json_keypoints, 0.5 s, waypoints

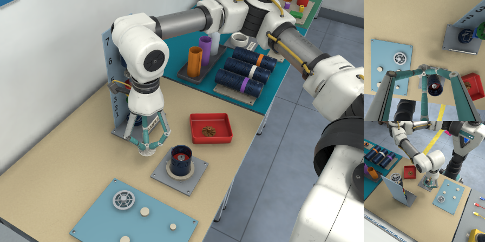R 489 -7 135, 1 0 -100, -19 -98 0, 9, tips 0 -12 199, 9 4 198, -9 6 198. Camera 121 382 785, 39 -57 -72, -79 -61 6
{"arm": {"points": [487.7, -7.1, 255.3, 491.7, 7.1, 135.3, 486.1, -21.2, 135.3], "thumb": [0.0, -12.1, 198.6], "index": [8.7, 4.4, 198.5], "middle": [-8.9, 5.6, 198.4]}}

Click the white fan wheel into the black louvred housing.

{"arm": {"points": [423.7, -73.0, 235.7, 425.7, -63.9, 115.6, 421.8, -83.5, 115.7], "thumb": [0.0, -5.9, 197.4], "index": [2.3, -0.4, 196.3], "middle": [-1.9, 0.7, 196.5]}}
